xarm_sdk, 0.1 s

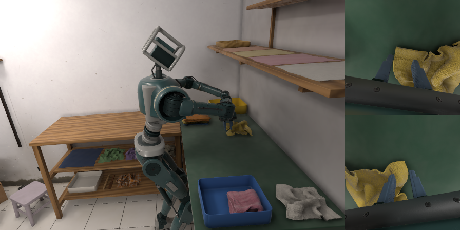R 497 70 54, 7 -2 -100, -99 15 -7, 29. L 565 228 38, 6 -6 -100, 77 -63 9, 39. Base. Camera -158 -1207 723, 19 91 -36, 97 -23 -7
right.set_servo_cartesian([497.4, 69.7, 53.8, -175.8, -0.3, -98.6])
right.set_gripper_position(228)
left.set_servo_cartesian([565.4, 227.5, 37.8, 175.1, 0.1, 50.4])
left.set_gripper_position(305)
base.move(0.0, 0.0, 0.0)

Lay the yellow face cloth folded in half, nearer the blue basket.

right.set_servo_cartesian([495.9, 69.0, 50.1, -175.8, -0.2, -98.6])
left.set_servo_cartesian([564.2, 228.3, 34.8, 175.1, 0.1, 50.4])
base.move(-0.3, -0.1, 0.0)
